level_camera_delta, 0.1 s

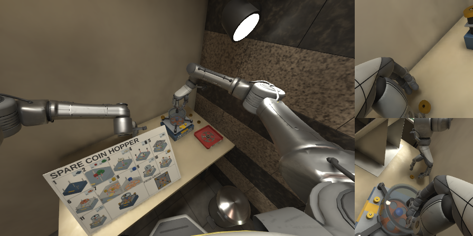R 24 483 590, 0 100 1, -92 0 -39, 0, tips 18 46 131, 24 57 133, 6 60 133, -11 64 132. L -257 596 455, 0 100 0, 32 0 -95, 45, tips 14 -20 134, 25 -81 135, 6 -81 136, -11 -82 131. Base. Head -10 44. Camera 648, 0 70 72, 100 0 0

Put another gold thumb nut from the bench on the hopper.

R502517500499500499501t499500500i500501501m500501501r500500500 L498508499499500500501t500500500i500500500 B500500500 E500501
